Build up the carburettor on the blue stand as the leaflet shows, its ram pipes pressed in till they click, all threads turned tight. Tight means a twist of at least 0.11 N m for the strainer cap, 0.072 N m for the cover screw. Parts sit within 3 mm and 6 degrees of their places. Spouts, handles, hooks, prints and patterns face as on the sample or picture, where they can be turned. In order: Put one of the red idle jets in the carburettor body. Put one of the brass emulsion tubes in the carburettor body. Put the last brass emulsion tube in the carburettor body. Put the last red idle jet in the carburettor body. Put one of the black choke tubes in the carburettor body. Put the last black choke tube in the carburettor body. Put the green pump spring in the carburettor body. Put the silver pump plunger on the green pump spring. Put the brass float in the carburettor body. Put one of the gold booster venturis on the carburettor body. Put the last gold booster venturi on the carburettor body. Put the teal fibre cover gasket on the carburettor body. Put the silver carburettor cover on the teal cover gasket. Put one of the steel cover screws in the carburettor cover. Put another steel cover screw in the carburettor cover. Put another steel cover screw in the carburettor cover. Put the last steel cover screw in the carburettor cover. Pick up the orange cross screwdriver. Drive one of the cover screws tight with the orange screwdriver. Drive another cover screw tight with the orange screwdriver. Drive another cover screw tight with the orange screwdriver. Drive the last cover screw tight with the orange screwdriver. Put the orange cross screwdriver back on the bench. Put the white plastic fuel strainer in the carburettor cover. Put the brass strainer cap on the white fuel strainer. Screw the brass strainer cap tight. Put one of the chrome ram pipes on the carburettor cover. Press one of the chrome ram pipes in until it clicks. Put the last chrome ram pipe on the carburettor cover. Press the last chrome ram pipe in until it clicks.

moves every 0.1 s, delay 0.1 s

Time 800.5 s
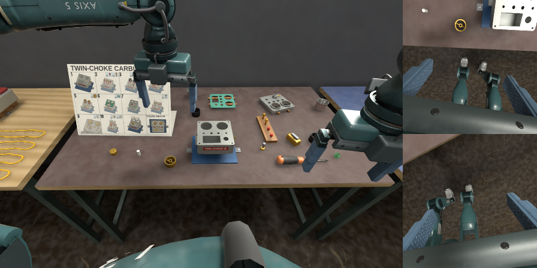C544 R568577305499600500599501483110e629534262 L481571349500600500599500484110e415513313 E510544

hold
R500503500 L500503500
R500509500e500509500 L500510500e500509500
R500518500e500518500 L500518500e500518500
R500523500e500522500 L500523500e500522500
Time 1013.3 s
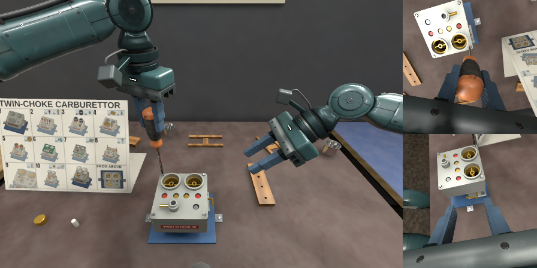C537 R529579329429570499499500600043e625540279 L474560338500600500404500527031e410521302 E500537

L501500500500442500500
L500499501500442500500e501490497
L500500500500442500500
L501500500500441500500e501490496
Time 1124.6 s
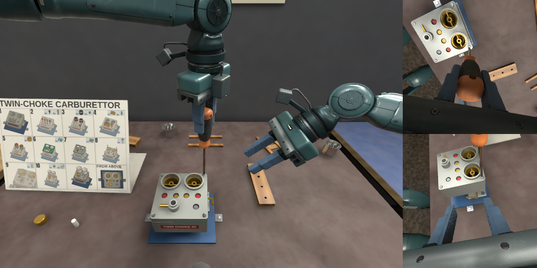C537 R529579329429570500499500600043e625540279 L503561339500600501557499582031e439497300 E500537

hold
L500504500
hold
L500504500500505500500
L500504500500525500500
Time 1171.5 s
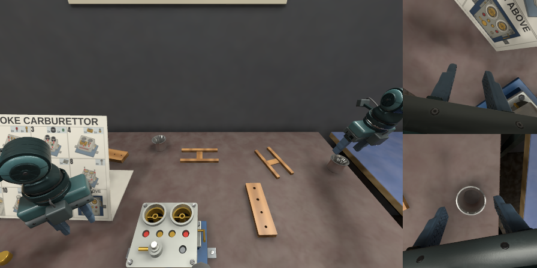C537 R626608371496598521598500518072e620542286 L423612306500600500583500555042e369543253 E500537

L446511487
L447511487
L447511488
L450510489e503506468
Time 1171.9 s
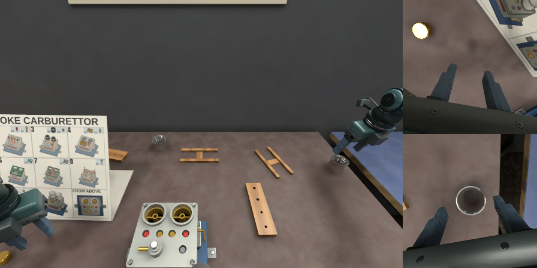C537 R626608371496598521598500518072e620542286 L399617300500600500583500555042e367545232 E500537

L456509490e503507475
L468507492
L480504495
L491502498
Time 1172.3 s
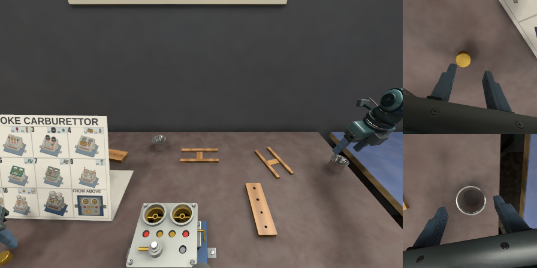C537 R626608371496598521598500518072e620542286 L382621296500600500583500555042e368547224 E500537

L498500500500499500500
hold
hold
L500504501
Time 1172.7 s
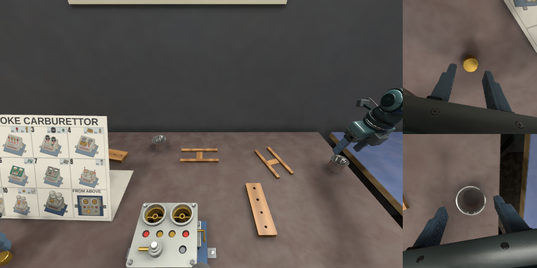C537 R626608371496598521598500518072e620542286 L380621296500600500583500556042e368547224 E500537

L500508501500499500500
L500511501
L500513501500499500500
L500513501
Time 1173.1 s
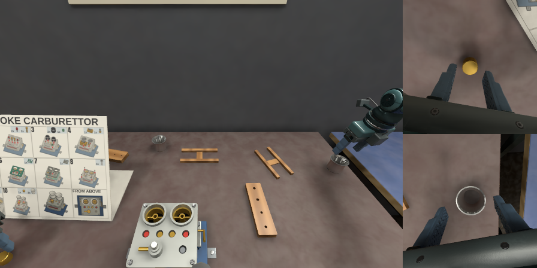C537 R626608371496598521598500518072e620542286 L380625296500600500582500557042e368547226 E500537

L500511500
L500508500
L500506500
hold
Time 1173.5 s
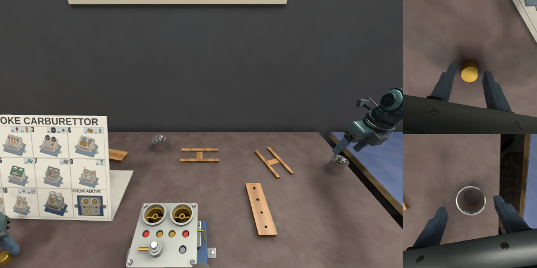C537 R626608371496598521598500518072e620542286 L380629296500600500582500557042e368546228 E500537

L500501500
L500500500500500500460
L500500500500500500460
L500500500500500500464
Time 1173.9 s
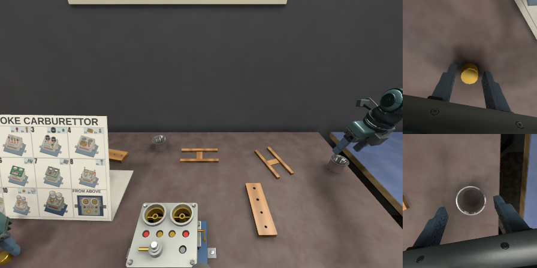C537 R626608371496598521598500518072e620542286 L380630296500600500582500557031e368546228 E500537

hold
hold
hold
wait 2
L500493500
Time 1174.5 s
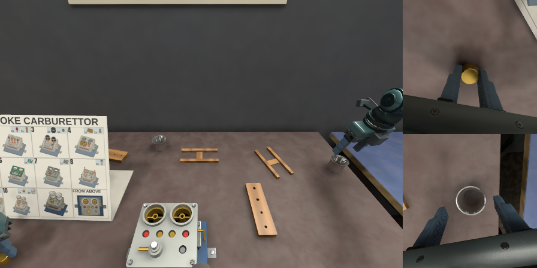C537 R626608371496598521598500518072e620542286 L380630296500600500582500557025e368546228 E500537

L502485500
L513475500500499500500
L525466501500498501500
L538463502500496501500
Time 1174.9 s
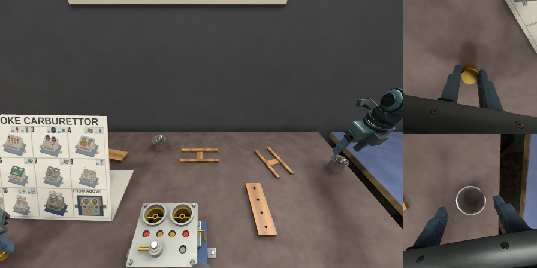C537 R626608371496598521598500518072e620542286 L386619296500600500581500558025e368546226 E500537

L548465502500496500500
L553468502500496499500
L555470503499495499500
L556471503499495500500
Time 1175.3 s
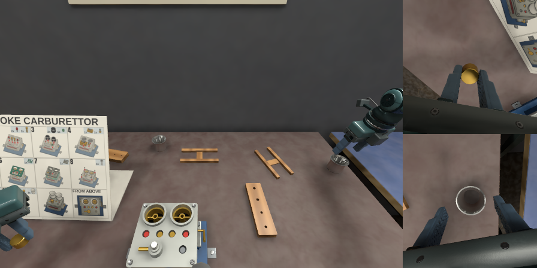C537 R626608371496598521598500518072e620542286 L409605298500600500577500564025e367545236 E500537

L557471502500495500500
L556471501500495499500
L556472501500496499500e514477556
L557474499500496499500e522469558
